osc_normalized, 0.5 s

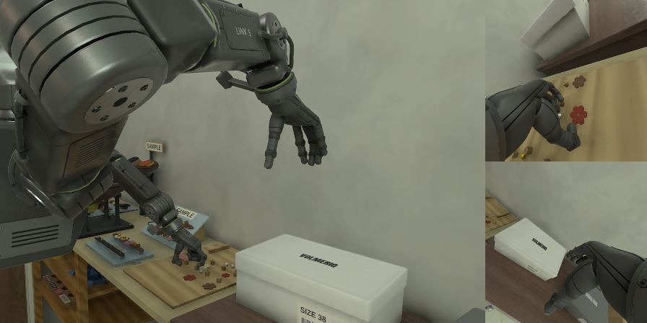R 373 -373 419, 0 0 -100, 100 0 0, 81, tips 13 -10 103, 18 89 104, 3 90 105, -11 90 102, -24 88 86. L 499 94 40, 0 0 -100, -64 77 0, 28, tips 13 -11 91, 13 -68 91, 6 -37 62, -8 -34 55, -18 -33 50. Base. Camera -104 -767 494, 68 72 -13, 73 -68 2

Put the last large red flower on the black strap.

[-0.001, 0.002, 0.001, 0.000, 0.000, 0.000, -1.00, 0.000, 0.000, 0.000, 0.000, 0.000, 0.000, 0.000, 0.000, 0.000, 0.000, 0.000, 0.000, 0.000, 0.000, 0.000, 0.000, -0.002, -0.010, 0.005, 0.003, -0.007, 0.28, 0.000, 0.000, 0.000, 0.000, 0.000, 0.000, 0.000, 0.000, 0.000, 0.000, 0.000, 0.000, 0.000, 0.000, 0.000, 0.000, 0.000, 0.000]
